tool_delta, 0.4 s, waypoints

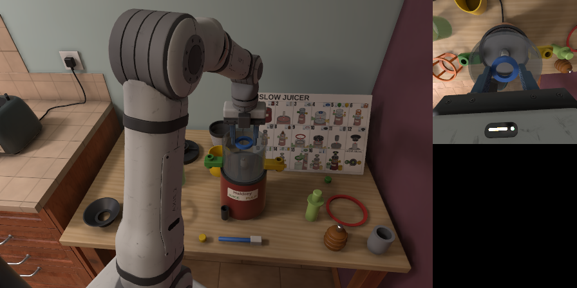R 61 530 646, 1 100 0, 99 -1 -11, 50. Base. Camera 816, -2 64 77, 100 4 0

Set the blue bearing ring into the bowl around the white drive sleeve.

R500501559500500500496 B500500500
